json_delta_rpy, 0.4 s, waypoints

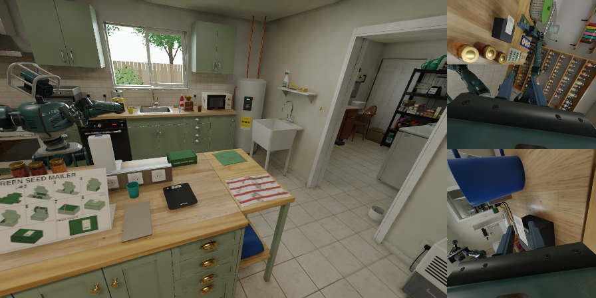R 582 -283 97, 15 88 -46, -8 -45 -89, 30. L 430 111 376, 1 -87 -50, 0 -50 87, 31. Base. Camera 1913 385 770, -76 51 -42, 53 85 6

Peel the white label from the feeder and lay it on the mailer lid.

{"right": {"position": {"x": 1.9, "y": 12.8, "z": -15.9}, "rotation": {"roll": 12.6, "pitch": -2.5, "yaw": -0.8}}, "left": {"position": {"x": 0.5, "y": -0.3, "z": -1.1}}, "base": {"forward": 0.0, "left": -0.3, "turn_left": 0.0}}
